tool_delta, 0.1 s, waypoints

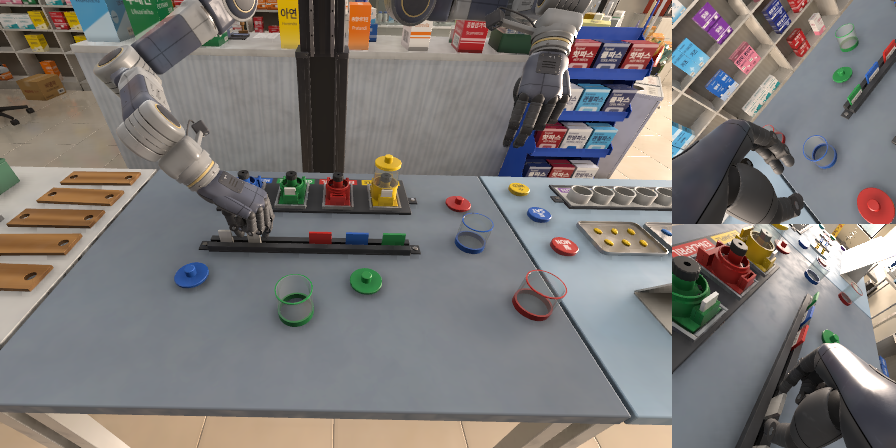R -155 403 457, 0 100 0, 100 0 -1, 19, tips 15 23 125, 15 71 126, 6 43 74, -10 41 66, -21 39 59. L 336 242 558, 0 100 0, 36 0 93, 29, tips 15 -25 125, 23 -69 126, 6 -69 125, -10 -40 66, -21 -39 60. Base. Camera 445, 1 64 77, 100 -2 0

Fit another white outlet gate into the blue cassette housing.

R500500500500500501501t500500500i500499500m500500500r500500500l501499500 L499500500500500500499t500500500i500500500m500500500r500500499l500500500 B500500500
